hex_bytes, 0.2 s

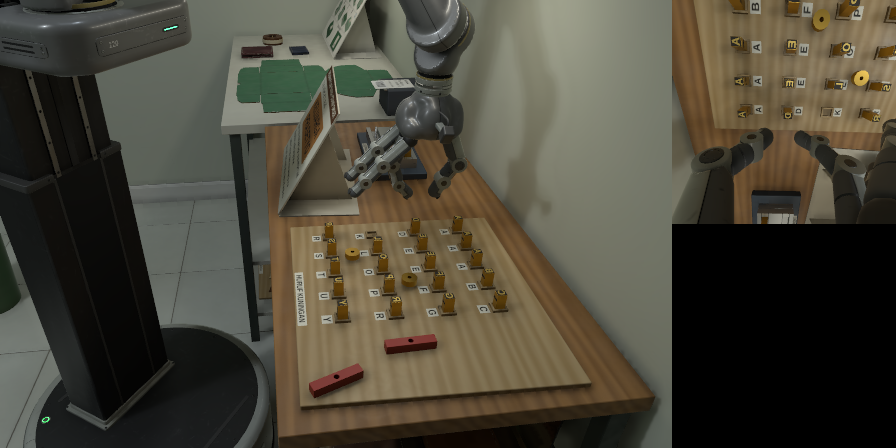R 154 451 858, -2 100 0, -100 -2 -9, 27, tips 0 -27 176, 30 124 158, 0 24 178, -30 124 158. Base. Camera 1372, 0 53 85, 100 0 0

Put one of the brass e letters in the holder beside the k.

A1684586780981A7E5D1B8008008008008037F48008008008008047F4800800800
